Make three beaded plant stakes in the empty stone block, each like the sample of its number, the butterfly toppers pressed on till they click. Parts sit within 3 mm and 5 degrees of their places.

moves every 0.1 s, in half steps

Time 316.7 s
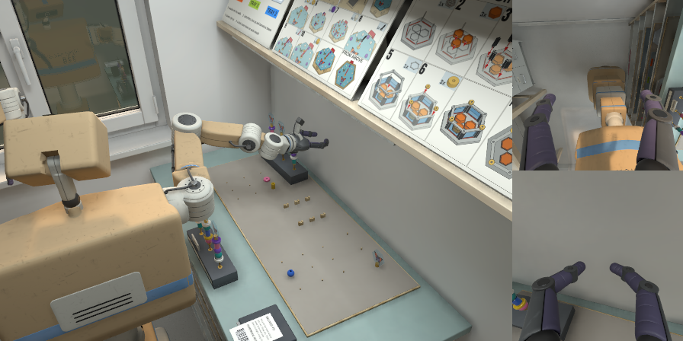C533 R547687577575527560560508421037t500473646i500527647e438652538 L328669511500600500590500543126t500575646i500426647e325602445

R513516435492536511500e487494496
R515516438492534511500e492492497
R517516436494534511500
R517516436496534513500
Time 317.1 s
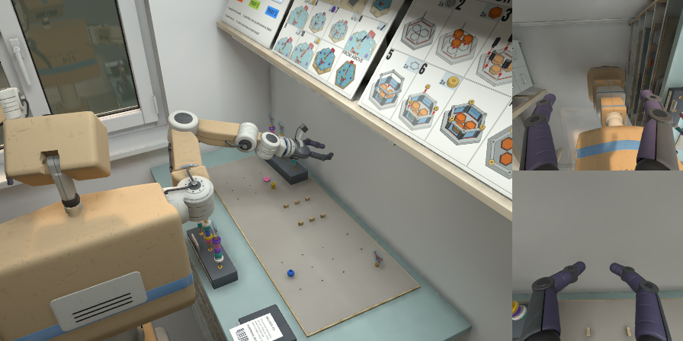C533 R550692563585536537537508407037t500473646i500527647e436651537 L328669511500600500590500543126t500575646i500426647e325602445

R515516436496534513500
R515516436496536511500
R517516436498536512500
R519516436498534512500
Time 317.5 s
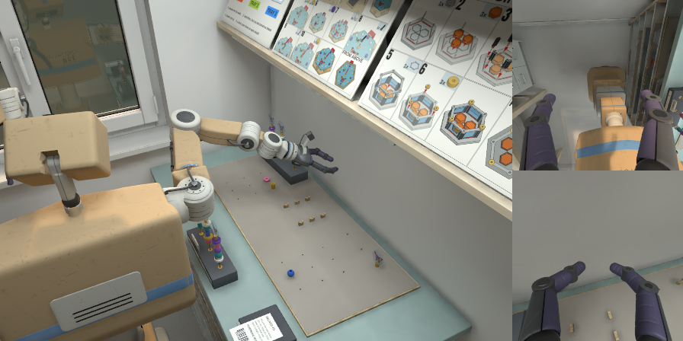C533 R554696548588545513511508401037t500473646i500527647e438649537 L328669511500600500590500543126t500575646i500426647e324602445

R519518436498534512500
R521518435498536510500e534492504
R521518435501536508500
R521518435501536508500
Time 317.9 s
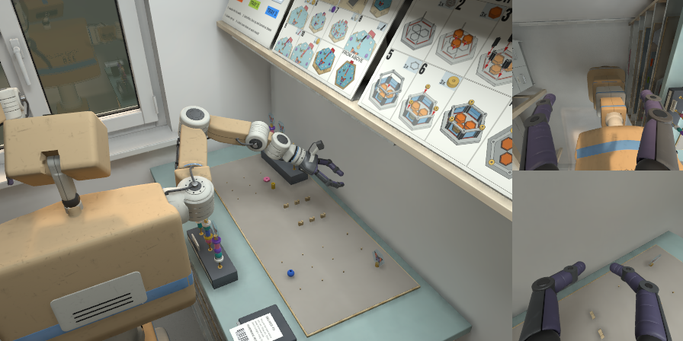C533 R559701534585552490484507402037t500473646i500527647e446648538 L328669511500600500590500543126t500575646i500426647e324602445

R523518435501534508500
R526518433501536506500
R525518435499536504500
R528520434499536504500
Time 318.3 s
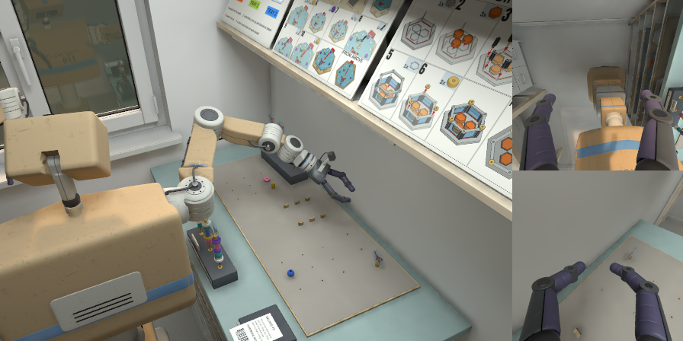C533 R564706519576556468458506410037t500473646i500527647e456649539 L328669511500600500590500543126t500575646i500426647e324602445

R528522434499538504500
R530522434499538504500
R532520434498536502500
R532522432498536502500
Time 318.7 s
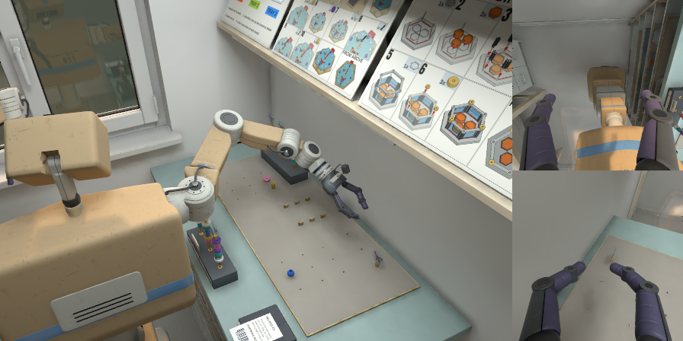C533 R570711507564558450436504423037t500473646i500527647e471652537 L328669511500600500590500543126t500575646i500426647e324602445

R532522434498536502500
R531522436496534501500
R531526436496534499500
R528532442498532500500
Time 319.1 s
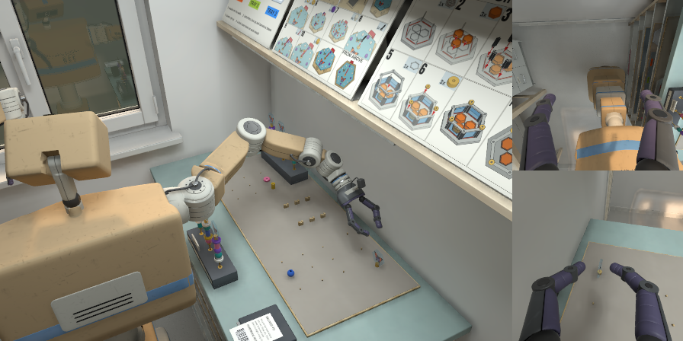C533 R577718491546556431416501446037t500473646i500527647e488658531 L328669511500600500590500543126t500575646i500426647e324602445

R522536453500526502500
R516538464500518502500
R507530481500508500500
R501520492
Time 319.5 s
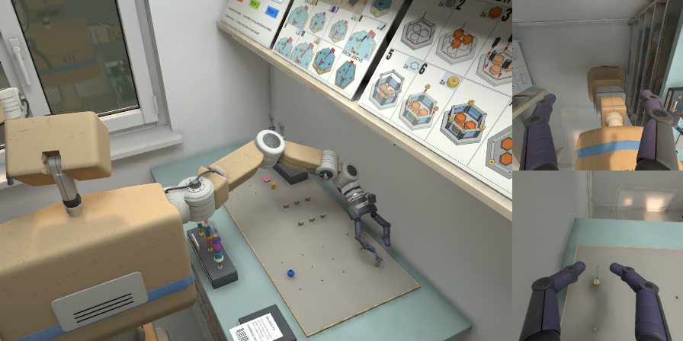C533 R581726483534556424409500459037t500473646i500527647e499664524 L328669511500600500590500543126t500575646i500426647e324602445

hold
R498500498
hold
hold
hold
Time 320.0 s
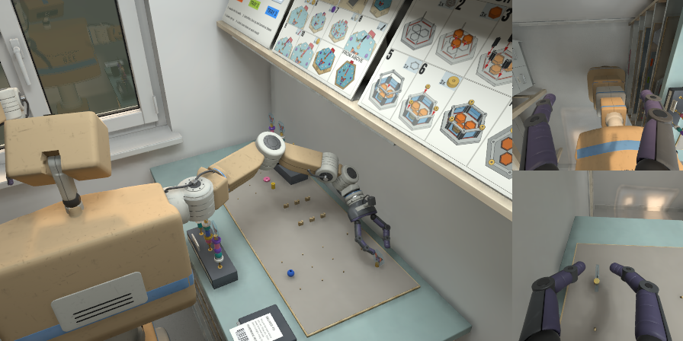C533 R581728483535556425409500458037t500473646i500527647e500665524 L328669511500600500590500543126t500575646i500426647e324602445

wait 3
R498498500
hold
R498496498
hold
R499498496t500505500i500495500
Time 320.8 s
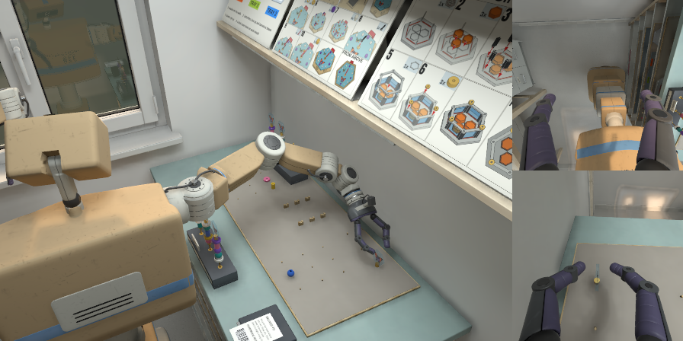C533 R581728483535556425409500458037t500473646i500527647e500665524 L328669511500600500590500543126t500575646i500426647e324602445

R499504496500502500500
R499512496t500505500i500495500
R498520498t500505500i500495500
R498524498t500505500i500495500
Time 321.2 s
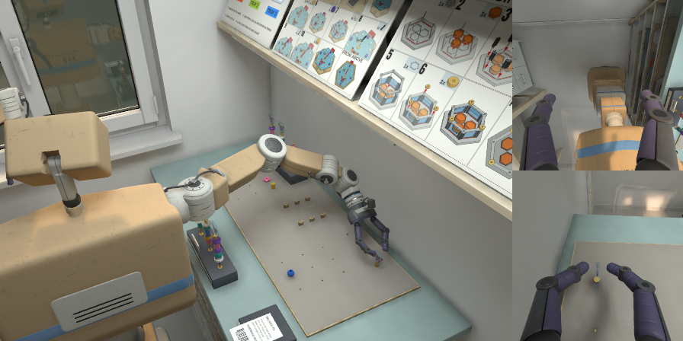C533 R581731483534556424409500459025t500479646i500521647e501667523 L328669511500600500590500543126t500575646i500426647e324602445

R498526498t500505500i500495500
R498526498t500505500i500495500
R498520498t500505500i500495500
R499514496t500505500i500495500
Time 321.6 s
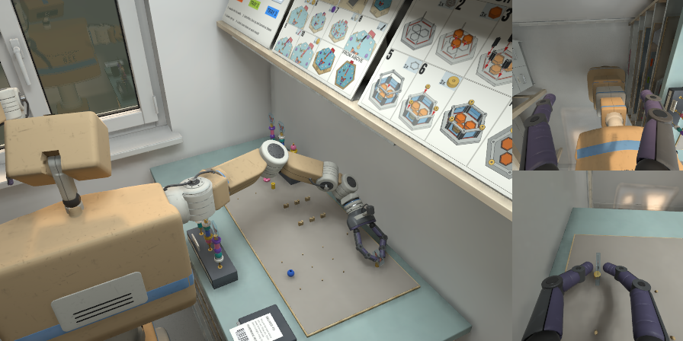C533 R581737483534556424409500459013t500486646i500515647e502671522 L328669511500600500590500543126t500575646i500426647e324602445

Rt500505500i500495500
Rt500505500i500495500
Rt500505500i500495500
Rt500501500i500499500
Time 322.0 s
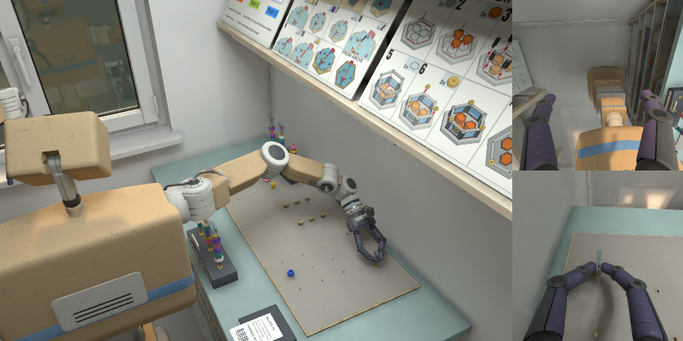C533 R581738483534556424409500459003t500491646i500511647e502672521 L328669511500600500590500543126t500575646i500426647e324602445

Rt500504497i500492496
Rt500509495i500485492
R498494498t500515492i500477487
R498478500t500525486i500465477
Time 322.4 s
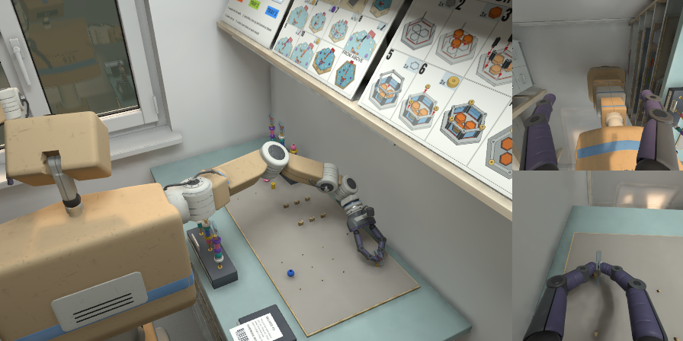C533 R581738483534556424409500459001t500492645i500509646e502672521 L328669511500600500590500543126t500575646i500426647e324602445

R493460505500498500500t500531479i500457467
R481454525498490500500i500457466
R468454545498482498500t500530479i500456465
R457456564498474498500
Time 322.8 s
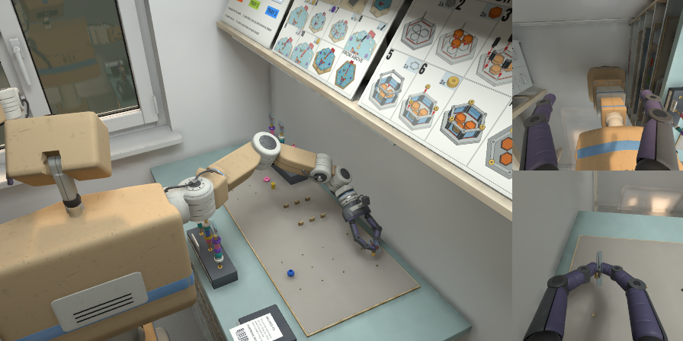C533 R577729489540555427412500452000t500494644i500509646e494665528 L328669511500600500590500543126t500575646i500426647e324602445

R453460575496470497500
R449462585494466497500e403480542
R449464583495466495500
R449464585497464495500
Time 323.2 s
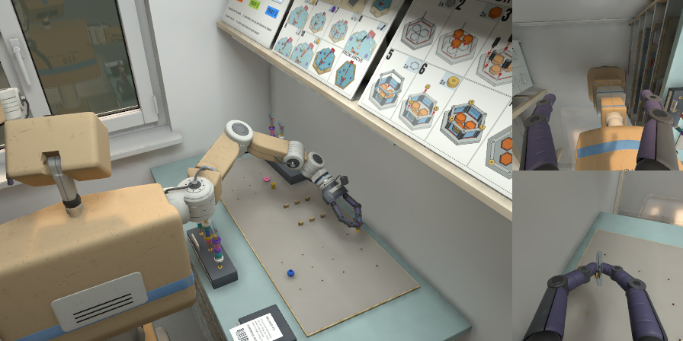C533 R567722508558552438427501432000t500494644i500509645e473660538 L328669511500600500590500543126t500575646i500426647e325603445

R452464581497464495500
R456464578497462495500
R461466570497462495500
R464468569497462493500
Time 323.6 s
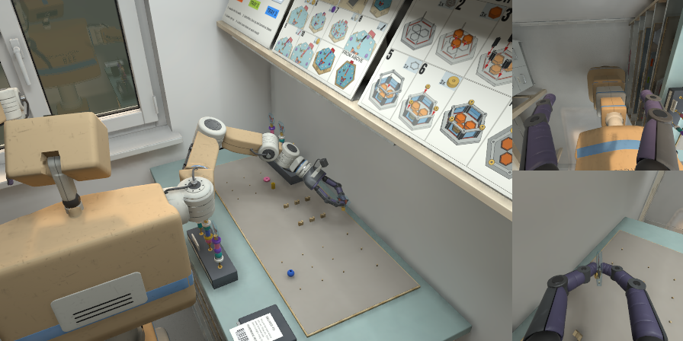C533 R558714526576549456449501414000t500494644i500509645e453658540 L328669511500600500590500543126t500575646i500426647e325603445

R467470563499464494500
R469470560499464494500
R472468558499464492500e447496491
R476470555499462492500
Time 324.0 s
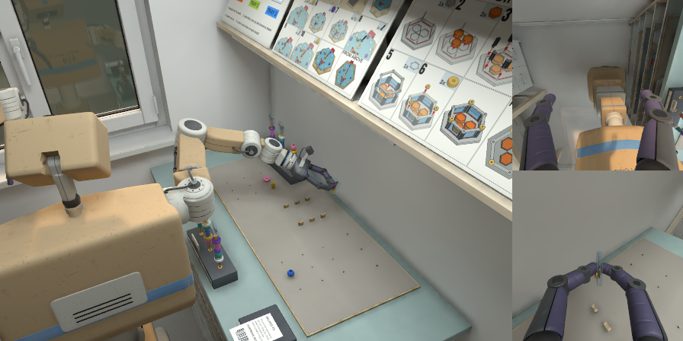C533 R553709539586545475472502404000t500494644i500509645e439658539 L328669511500600500590500543126t500575646i500426647e325603445

R479472551501462492500
R482472548501462492500
R487474542501464492500
R489474539501464492500
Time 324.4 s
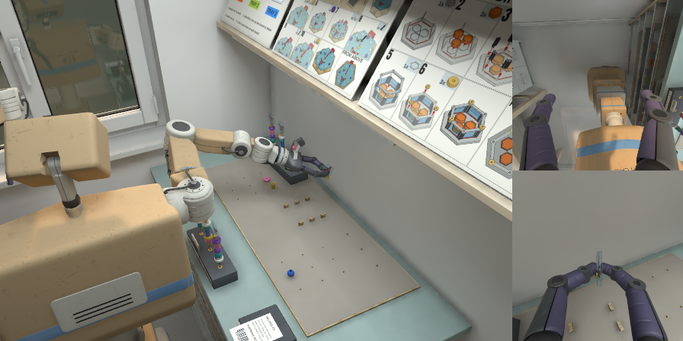C533 R548703553592539504503503400000t500494644i500509645e431658537 L328669511500600500590500543126t500575646i500426647e325603445

R492476537503464492500
R492476535506462491500
R494476534506462491500
R494476534505464493500
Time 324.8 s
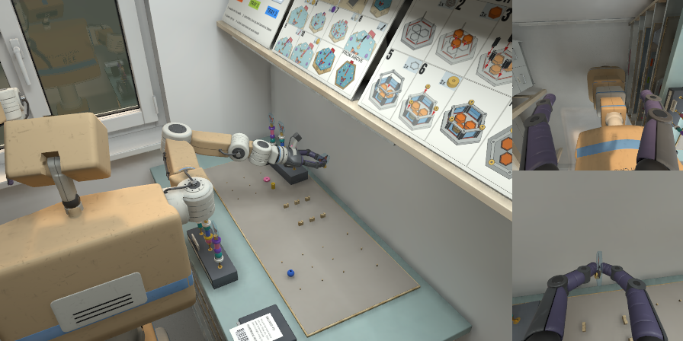C533 R547698562590532531531505405000t500494644i500509645e430660537 L328669511500600500590500543126t500575646i500426647e325603445

R496476534505462493500
R496474534505462493500e525496508
R496474534505464493500
R496476536507464495500
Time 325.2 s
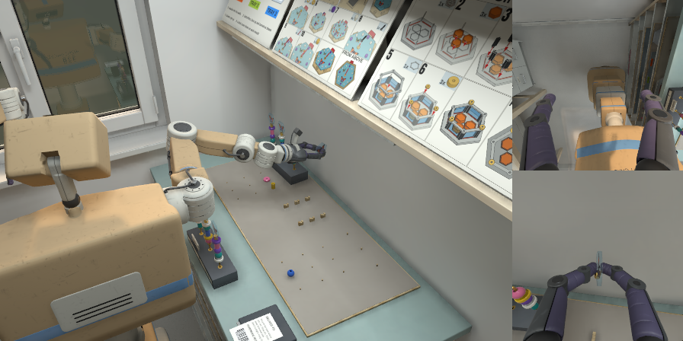C533 R546693571579527555556506417000t500494644i500509645e434659538 L328669511500600500590500543126t500575646i500426647e325602445

R496476536507462495500
R496476536509462495500
R498476536509462495500
R498474536509462495500
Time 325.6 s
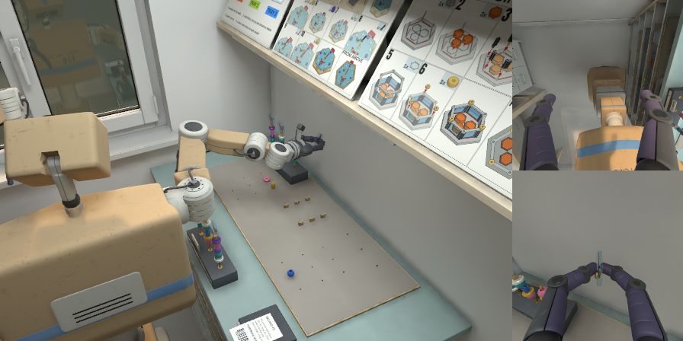C533 R545689580562520576577507436000t500494644i500509645e444661540 L328669511500600500590500543126t500575646i500426647e325603445

R498474536509462497500
R496476536509462497500
R496476536509462497500
R496476536506462499500
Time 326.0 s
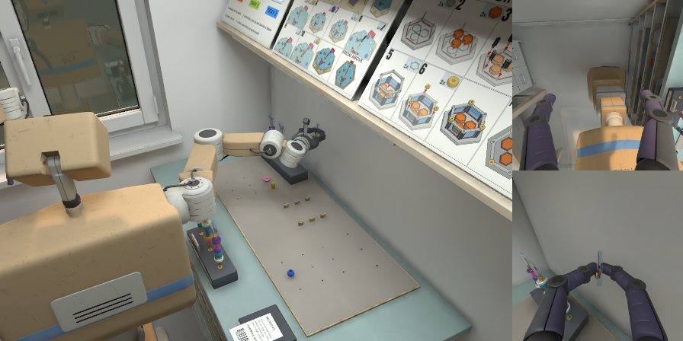C533 R544684589538514591591509460000t500494644i500509645e456669540 L328669511500600500590500543126t500575646i500426647e325602445

R494478535504462499500
R488482532504462501500
R485484530502462500500
R483488529498462500500
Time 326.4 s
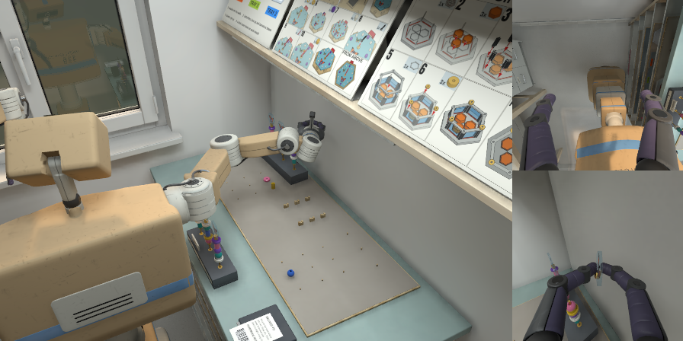C533 R541680598511512599599509488000t500494644i500509645e469673539 L328669511500600500590500543126t500575646i500426647e324602445

R477492527494462499500
R472498524490462498500
R464502518487464496500
R459508511481468493500
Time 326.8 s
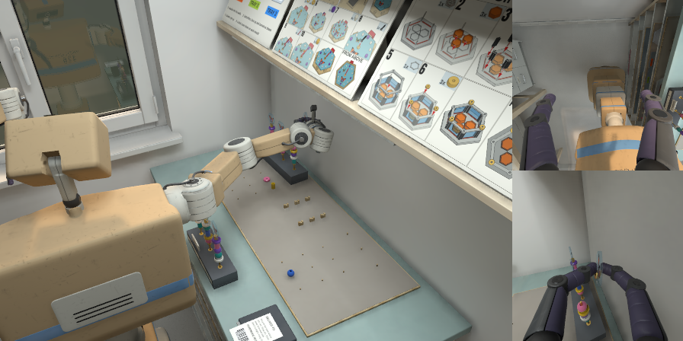C533 R534681604483520596598508516000t500494644i500509645e479674535 L328669511500600500590500543126t500575646i500426647e324602445

R455516504477470490500
R449522501476472486500
R447522499476476484500
R451522500476478484500
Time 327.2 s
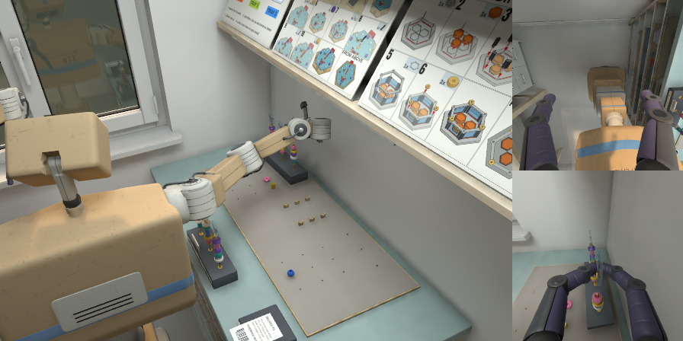C533 R524686605467539586594503534000t500494644i500509645e481678534 L328669511500600500590500543126t500575646i500426647e324602445

R461522501478480486500
R479520506482482489500
R496516510486486489500
R508510510493492493500
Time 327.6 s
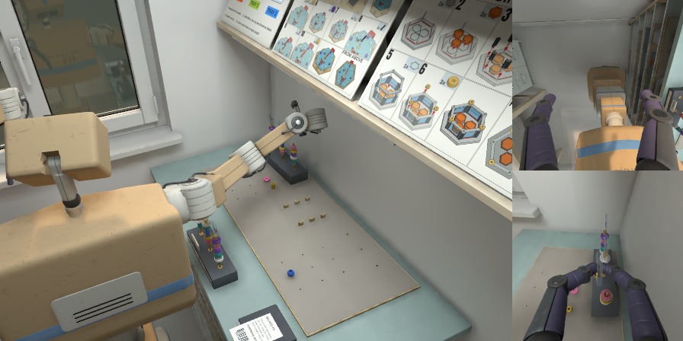C533 R519692607461555574589501547000t500494644i500509646e484676533 L328669511500600500590500543126t500575646i500426647e324602445

R511502506
R508496501
R502494498
hold
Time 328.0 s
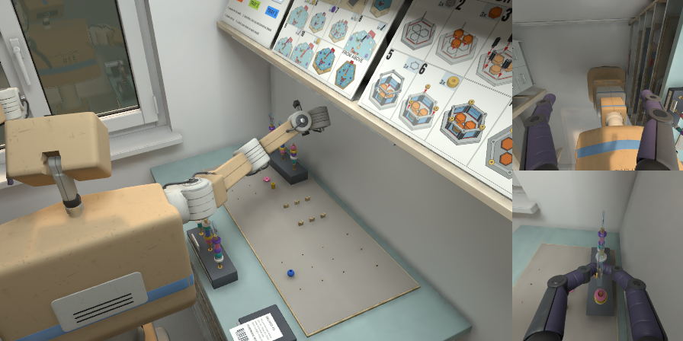C533 R520693608460556573588500548000t500494644i500509646e487674532 L328669511500600500590500543126t500575646i500426647e324602445

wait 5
R499496494
hold
hold
hold
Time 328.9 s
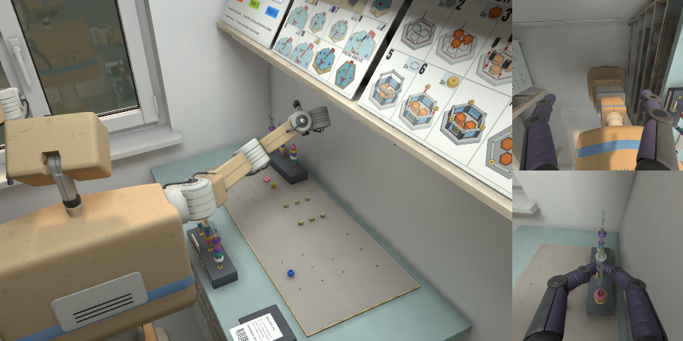C533 R521693608461556573588500547000t500494644i500509645e487674532 L328669511500600500590500543126t500575646i500426647e324602445

R507498485498504498500
R517502474498508498500
R519502473498510498500
R514504476498508498500
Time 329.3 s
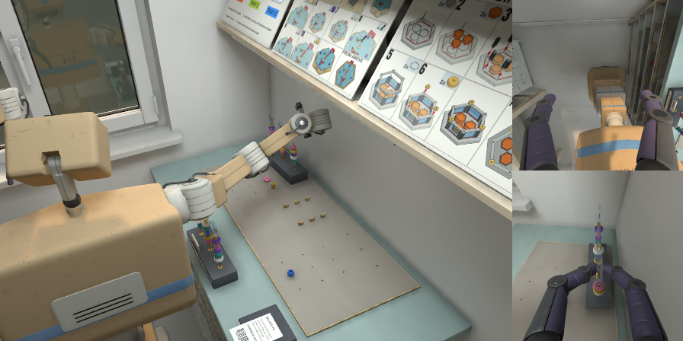C533 R524694604465557574590499543000t500494644i500509645e486677531 L328669511500600500590500543126t500575646i500426647e324602445

R507508485
R501510494
R500510500
R500510502
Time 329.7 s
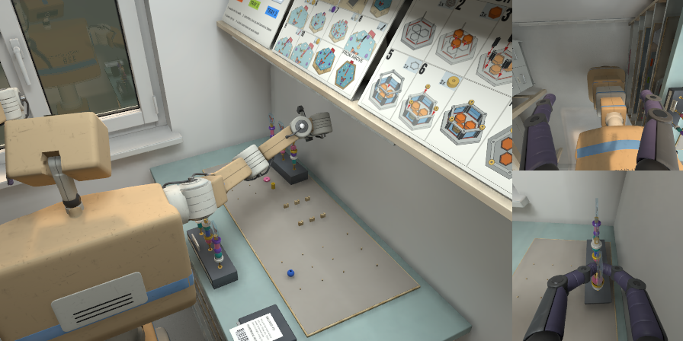C533 R525697603467558575591499542000t500494644i500509645e486679531 L328669511500600500590500543126t500575646i500426647e324602445

R503508505
R503508507
R501510504
R500514500
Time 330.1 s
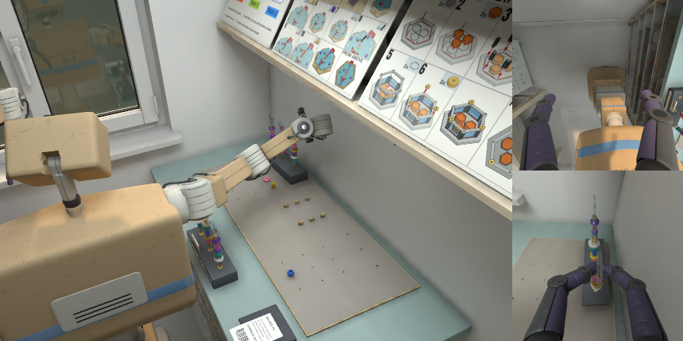C533 R526699605467557575591499542000t500494644i500509645e487678531 L328669511500600500590500543126t500575646i500426647e324602445

R498518498t500529481
R498522500
R497522504498500500500t500529480
hold
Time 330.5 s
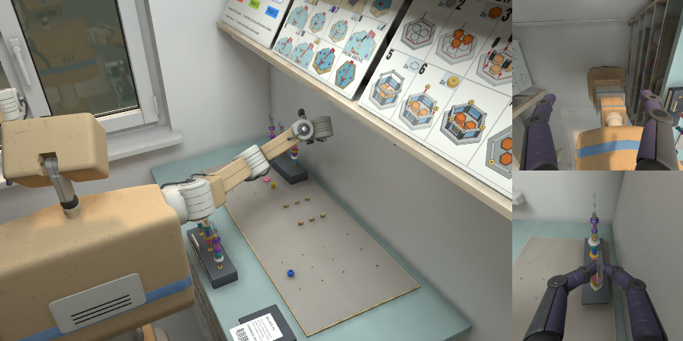C533 R526700604467557575591498541000t500494644i500509645e488679530 L327669510500600500590500543126t500575646i500426647e325603446

hold
hold
hold
hold
R497512506
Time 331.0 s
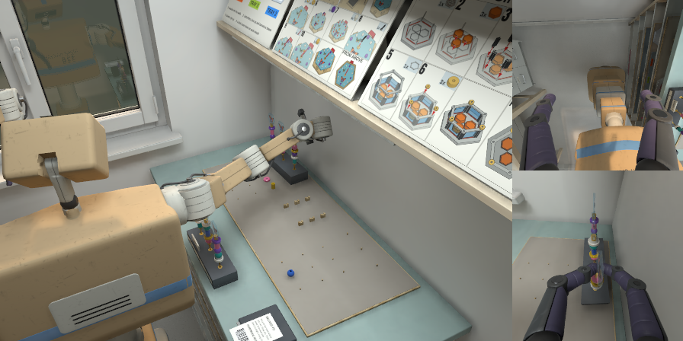C533 R526700604468557575591497541000t500494644i500509645e487679530 L327669510500600500590500543126t500575646i500426647e325603446

R497504506
R497500504
R498496500
R496496497
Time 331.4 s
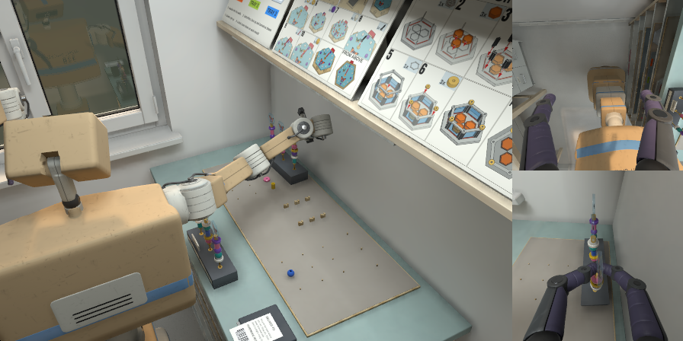C533 R526699605467558575591498541000t500494644i500509645e487678531 L328669511500600500590500543126t500575646i500426647e325603446

R497496495
hold
hold
hold
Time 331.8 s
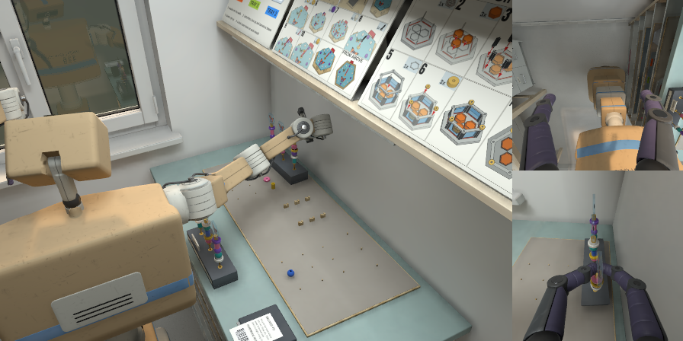C533 R526699605467558575591498542000t500494644i500509645e487678531 L328669511500600500590500543126t500575646i500426647e325603445

R499486496
R499474496
R499474496
R497478495
